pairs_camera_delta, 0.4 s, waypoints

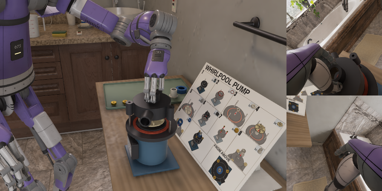R -289 151 526, -1 89 45, 89 21 -40, 96, tips 15 -12 123, 21 106 124, 4 106 125, -13 107 122. L 27 -2 777, 0 89 45, 17 -45 88, 39, tips 14 -19 124, 23 -74 125, 6 -73 125, -10 -43 55. Base. Camera 596, 1 -89 -45

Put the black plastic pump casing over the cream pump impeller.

R: position x=+0 y=+0 z=+0 | L: position x=-1 y=+25 z=+14 rotation rx=+0.0 ry=+0.1 rz=+0.0 grip=-15 thumb thumb_x=+4 thumb_y=-35 thumb_z=-12 index index_x=-2 index_y=+18 index_z=-4 middle middle_x=+0 middle_y=+16 middle_z=-5 ring ring_x=+0 ring_y=+0 ring_z=+0 | base forward=+0 left=+0 turn_left=+0.0
